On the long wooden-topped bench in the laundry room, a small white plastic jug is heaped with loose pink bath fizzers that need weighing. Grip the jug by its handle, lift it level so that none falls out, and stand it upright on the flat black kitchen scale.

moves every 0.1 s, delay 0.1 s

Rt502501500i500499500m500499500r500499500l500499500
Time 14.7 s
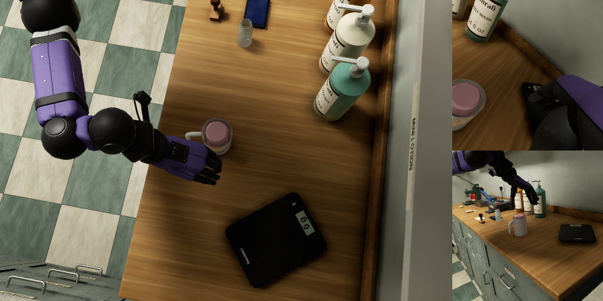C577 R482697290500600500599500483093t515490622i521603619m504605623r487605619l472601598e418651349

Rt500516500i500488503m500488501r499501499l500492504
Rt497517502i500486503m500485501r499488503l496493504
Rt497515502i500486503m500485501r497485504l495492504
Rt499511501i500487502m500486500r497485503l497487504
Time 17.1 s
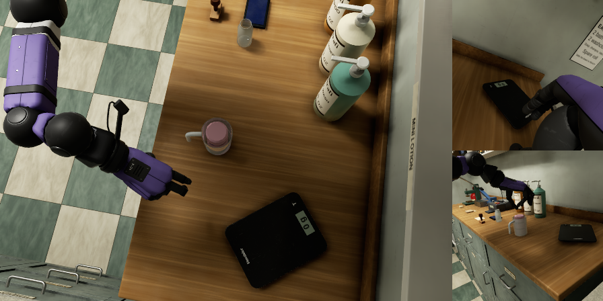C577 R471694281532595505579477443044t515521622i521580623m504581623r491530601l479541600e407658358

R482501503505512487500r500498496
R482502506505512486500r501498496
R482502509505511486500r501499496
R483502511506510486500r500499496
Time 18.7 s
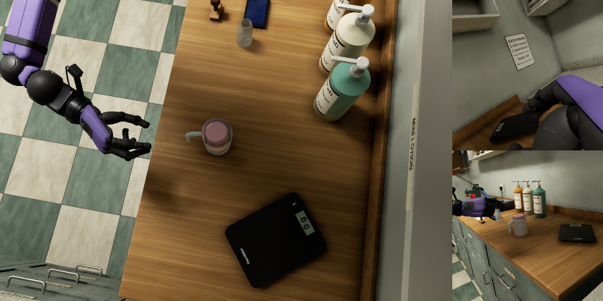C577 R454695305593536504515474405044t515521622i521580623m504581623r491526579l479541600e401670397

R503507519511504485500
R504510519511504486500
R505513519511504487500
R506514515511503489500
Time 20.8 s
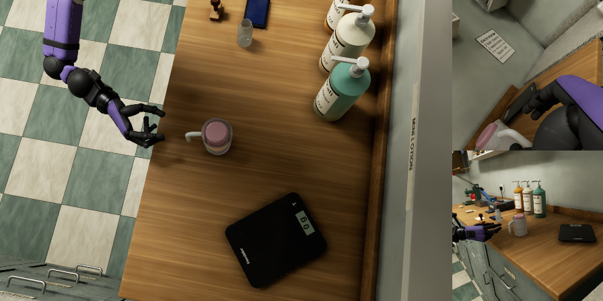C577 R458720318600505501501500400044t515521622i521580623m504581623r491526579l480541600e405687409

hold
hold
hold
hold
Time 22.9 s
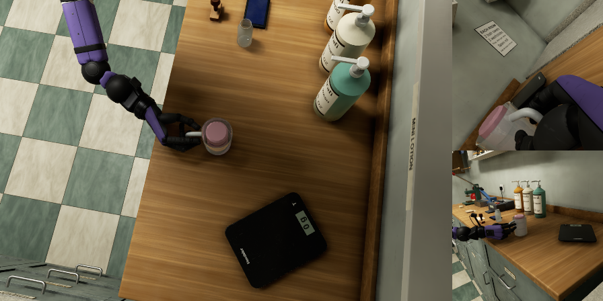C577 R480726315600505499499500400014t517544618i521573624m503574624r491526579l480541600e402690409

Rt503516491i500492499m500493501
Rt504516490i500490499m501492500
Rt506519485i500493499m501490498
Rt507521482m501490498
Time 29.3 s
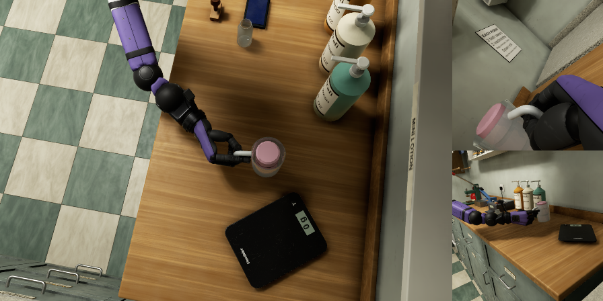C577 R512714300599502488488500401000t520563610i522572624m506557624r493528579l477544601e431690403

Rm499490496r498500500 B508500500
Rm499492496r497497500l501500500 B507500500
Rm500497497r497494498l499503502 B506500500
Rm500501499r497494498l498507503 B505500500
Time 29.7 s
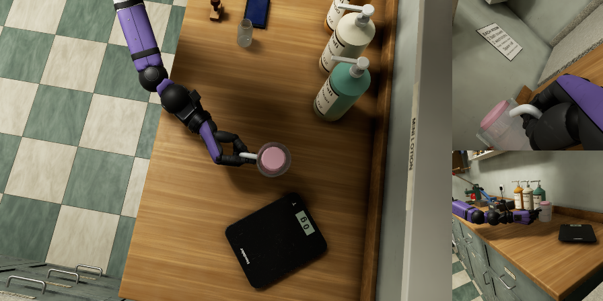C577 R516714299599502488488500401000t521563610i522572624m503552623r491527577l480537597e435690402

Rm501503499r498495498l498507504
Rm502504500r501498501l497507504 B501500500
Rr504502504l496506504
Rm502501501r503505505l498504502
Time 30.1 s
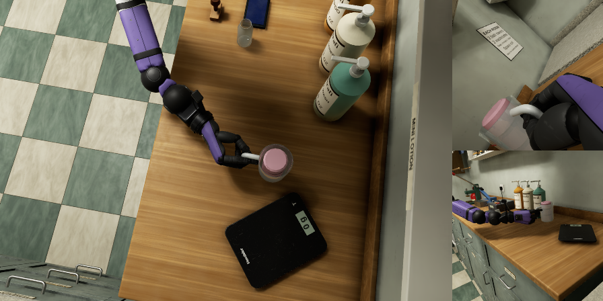C577 R516714299599502488488500401000t520563610i522572624m504557622r490522577l478543601e436690402

Rm501498501r503506502l501501500
Rm499493500r501506502l504495497
Rr500505501l503494496
Rm499492498r498503501l502494497
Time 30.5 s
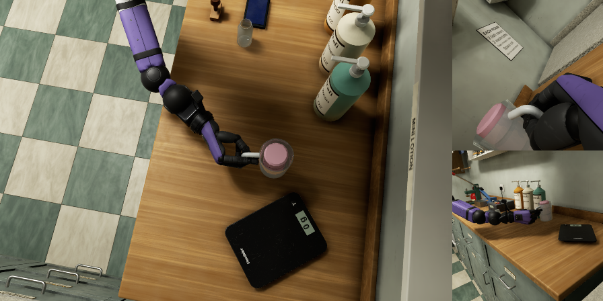C577 R516714299599502488488500401000t520563610i522572624m505556624r494528578l479543600e436690402

Rm499492497r497500502l502496497
Rm499493496r497497502l501499499
Rm500497497r497495499l500502501
Rm501501499r498495498l498506504
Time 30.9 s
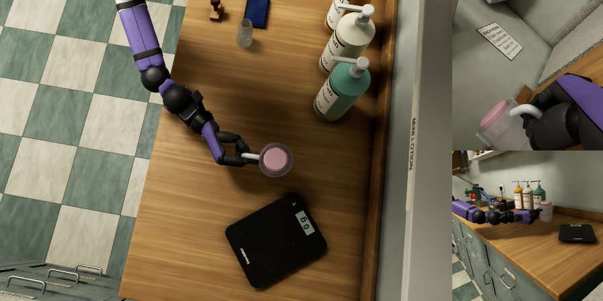C577 R517714299599502488488500401000t520563610i522572624m502552622r490527578l481537597e436690402

R500500500500500500500m502504500r500495498l497508505
Rm502505500r503497500l499510505
Rm502504501r504500502l499509504
Rm502501501r503505504l499505503
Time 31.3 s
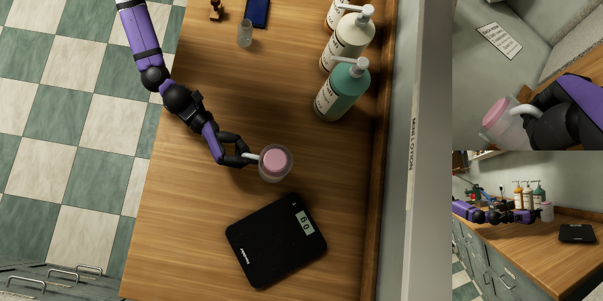C577 R516714299599503488488500401000t520563610i522572624m505558622r491522577l478544601e436690402

Rm500498501r502506502l501499500
Rm499493500r500506502l503492496
Rm498493500r498505502l503493496
Rm499491498r496504502l502497498
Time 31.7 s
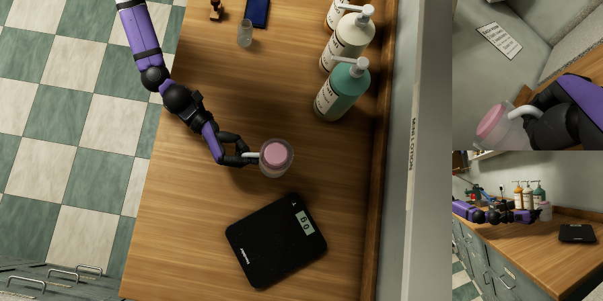C577 R516714299599503488488500401000t520563610i522572624m505556624r494528578l478542600e436690402

Rm499492497r497501502
R500499498m499495497r497498503l500501500
R500499491499502500500m499500499r498495499l500502501
R501499480499504500500m501504500r500495498l500504502
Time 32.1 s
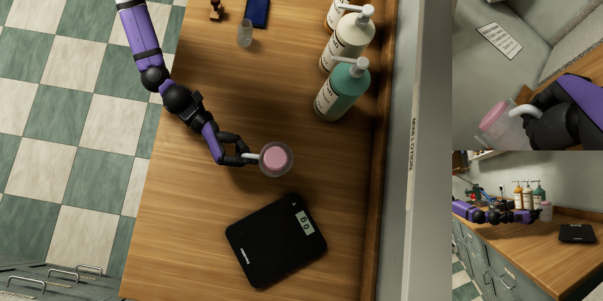C577 R516714298599503488488500401000t521563610i522572624m502554624r489528579l480539598e436690402

R501499470499505501500m502506500r503495498l500506503
R501499462498507501500m502505500r504496499l500506503
R501499458498508501500m501499499r504499500l499505502
R501499456498508502500m500496499r503503501l500502501
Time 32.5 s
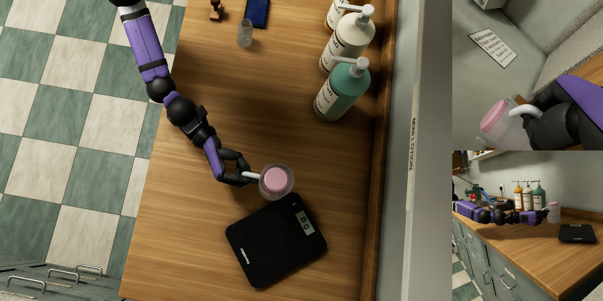C577 R517714287598504481481498402000t520563610i522572624m504560624r492522577l478543600e439690394

R501498455498508502500r501506502l501499499
R501499455498509502500m500496500r499505502l502495497
R501502458499508501500m500495499r496505502
R501506463499507501500m500493499r496504503l501498499
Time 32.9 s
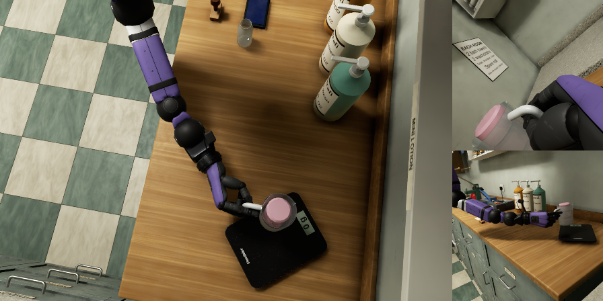C577 R518714266595506468468495405000t520563610i522572624m504557624r494527577l479541599e444688380

R500512475499505501500m500492497r497503504
R501517488m500492497r497500505l500501501
R500517497500501500500m500493496r499497501
R500512499m501495497r501495498
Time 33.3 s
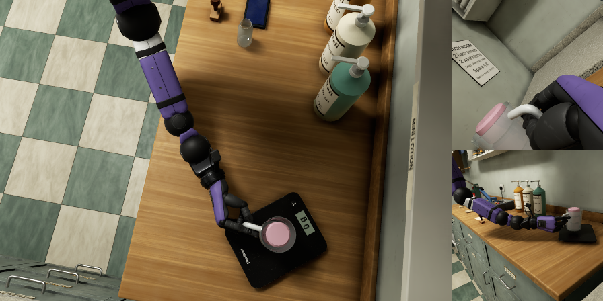C577 R518720257593507463463493407000t521563610i522572624m503554623r489528579l479540599e449685369

Rm501498498r504495498l500502501
R500502500m501500498r504495498l500504502
Rm501502499r504498499l500505503
Rm501502501r503502500l500506503
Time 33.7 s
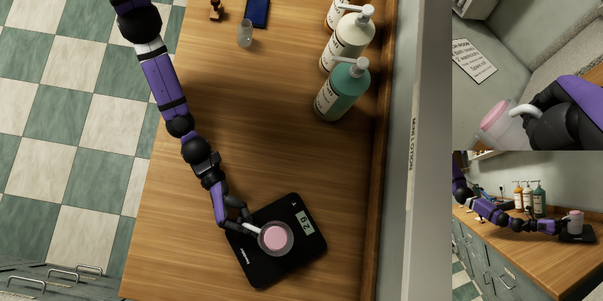C577 R518722257593507463463494407000t521563609i522572624m504554621r493522577l478540599e450684367

Rm500502502r500505502
Rm499500502r497505502l501502501
Rm498498501r496505502l502498499
Rm498495500r496505502l503495496
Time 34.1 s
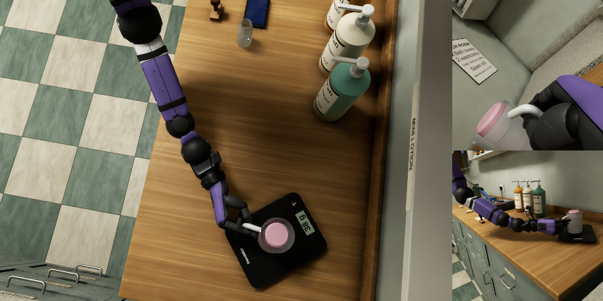C577 R518722257593507463463494407000t521563609i522572624m504557624r493527578l478544601e450684367

Rm499494499r497503503l503494496
Rm501493497r498499503l503495496
Rm502496497r500496500l502498498
Rm502500499r503495498l500502501
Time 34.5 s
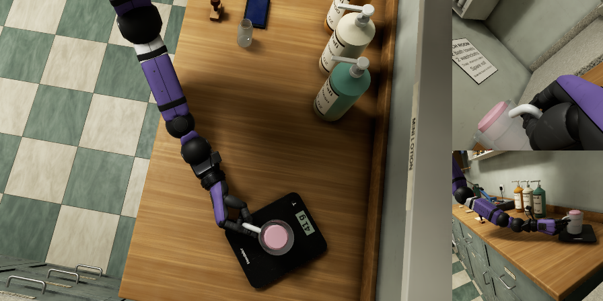C577 R518722257592507463463493407000t521563609i522572624m503554624r489529578l480538597e450684367

Rm502503500r504495498l499503503
Rt501505496i499499500m501507500r504496498l499505504
Rt494473512i499506500m500507500r504499500l498507504
Rt497473511i499506500m499507500r502502502l498508504
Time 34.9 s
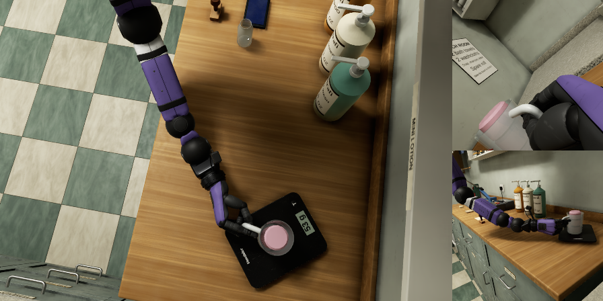C577 R518722257593507463463493407000t520562610i522574624m505558623r494522576l479540599e450684367

Rt497472509i499506499m499507499r499505503
Rt498477504i500506500m499507500r496505502l500502501
R500500500i500506499m500509500r497502501l502497498
Ri500504499m500510501r498500500l503492495
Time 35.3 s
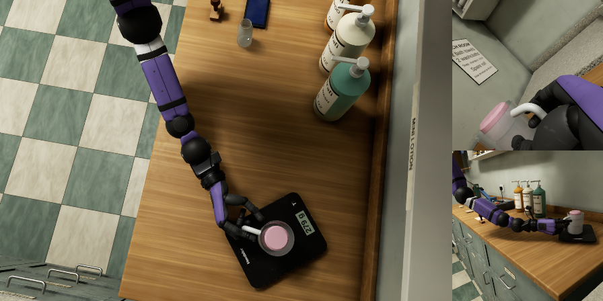C577 R518722257593507463463493407033t516527622i521583623m504567623r492527579l478546602e450684367

Ri500502500m500509501r500499499l502494496
Ri500499500r500499499l500498499
Ri500496500m500503500r500499499l500501501
Ri500498500r500499500
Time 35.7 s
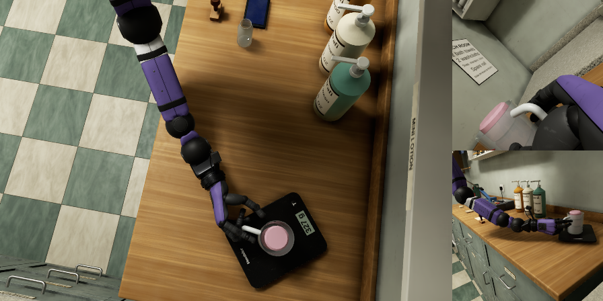C577 R518722257593507463463493407045t515522622i521585623m504577624r492527578l480540598e450684367

Ri500497500
hold
R499500501
R490498504
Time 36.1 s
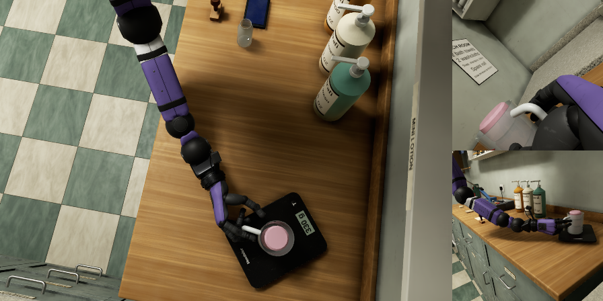C577 R518722257593507463463493407043t515521623i521581623m504578623r491526578l480541599e450684367

R478496509
R466493515m500501500
R459489518502500501500
R457483519504501502500
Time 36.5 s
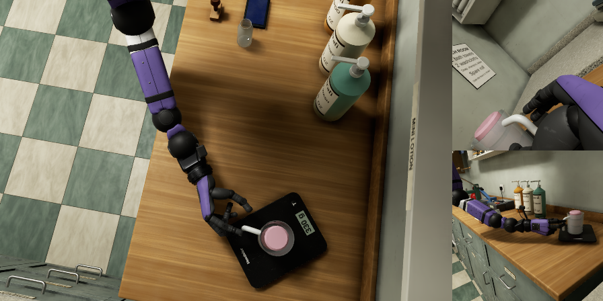C577 R508720261592507463463494407043t515521623i521581623m504579623r491526578l480541599e445687374

R458478519505501502500
R464478516505500501500
R470481513504500501500
R482488507502500501500m500501500
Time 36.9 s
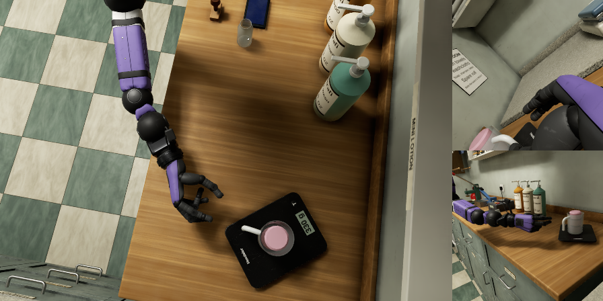C577 R491712268592513463462499407044t515521623i521581623m504579623r491526578l480541599e438690389

R493496503
hold
hold
R500500500
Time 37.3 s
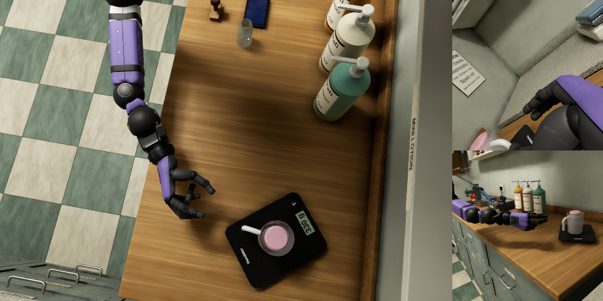C577 R488710269592514463462500407044t515521623i521581623m504580623r491526578l480541599e438690393

hold
hold
hold
hold
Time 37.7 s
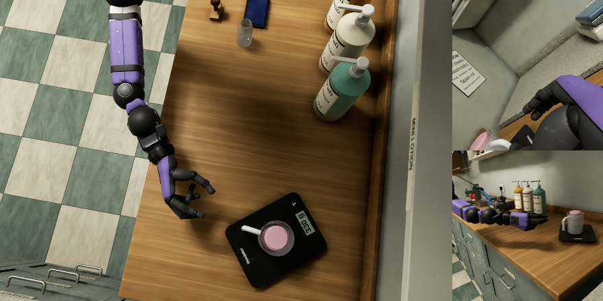C577 R488710269592514463462500407044t515521623i521581623m504580623r491526578l480541599e438690393

hold
hold
hold
hold
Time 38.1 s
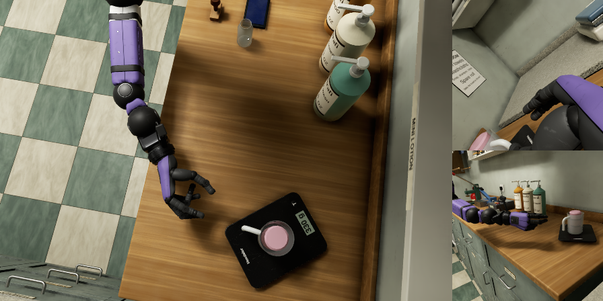C577 R488710269592514463462500407044t515521623i521581623m504580623r491526578l480541599e438690393

done
